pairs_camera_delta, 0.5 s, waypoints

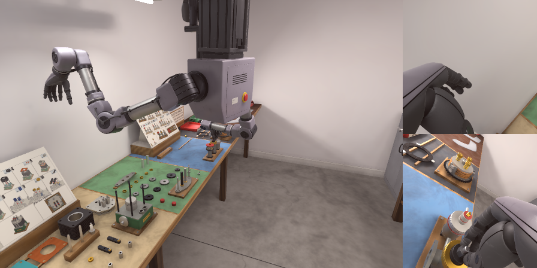R 97 34 1834, -1 94 34, 55 -28 79, 1, tips 7 35 124, 21 53 125, 5 49 122, -12 43 56, -28 41 51. L -635 -156 1135, 0 94 35, 80 21 -56, 96, tips 15 12 123, 26 -105 124, 5 -106 125, -16 -106 122, -40 -102 103. Base. Camera 1618, 0 -94 -35

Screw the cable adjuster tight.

R: position x=-6 y=+1 z=-3 rotation rx=+0.2 ry=+3.7 rz=+1.3 grip=+5 thumb thumb_x=+0 thumb_y=-3 thumb_z=+0 index index_x=+0 index_y=+3 index_z=+0 middle middle_x=+0 middle_y=+2 middle_z=+0 ring ring_x=+0 ring_y=-1 ring_z=+1 little little_x=+0 little_y=-1 little_z=+0 | L: position x=+0 y=-1 z=+0 | base forward=+0 left=+0 turn_left=+0.0
